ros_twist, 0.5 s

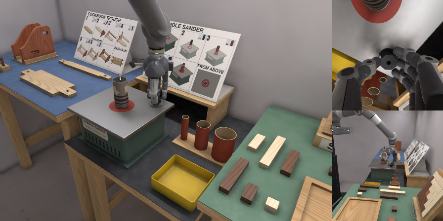R 718 -12 922, 0 0 -100, 78 63 0, 34, tips 0 -27 176, 30 21 177, 0 30 179, -30 22 177. Camera 129 -654 1399, 60 60 -53, 71 -70 3

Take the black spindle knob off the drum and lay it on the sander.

twist: {linear: {x: 0.001, y: 0.001, z: 0.013}, angular: {x: 0.01, y: 0.00, z: -0.05}}
gripper: {position: 0.048}
thumb: {thumb_x: 0.000, thumb_y: -0.027, thumb_z: 0.001}
index: {index_x: 0.000, index_y: 0.023, index_z: 0.000}
middle: {middle_x: 0.000, middle_y: 0.030, middle_z: 0.001}
ring: {ring_x: 0.000, ring_y: 0.021, ring_z: 0.000}
